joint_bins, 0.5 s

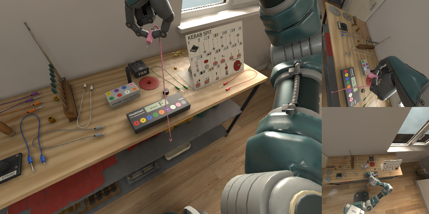R joints 105 63 -55 116 97 -98 14, 431 -200 442, 14 -18 -97, 78 63 0, 1, tips 18 34 107, 20 56 109, 7 45 62, -10 43 55, -22 42 51. Torso joints 635. Base. Camera 120 -44 594, 56 -33 -76, -51 -86 0

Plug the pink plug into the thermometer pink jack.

172 77 134 84 132 111 67 0 129 134 124 129 122 124 128 128 129 128 128 128 128 128 128 128 128 128 128
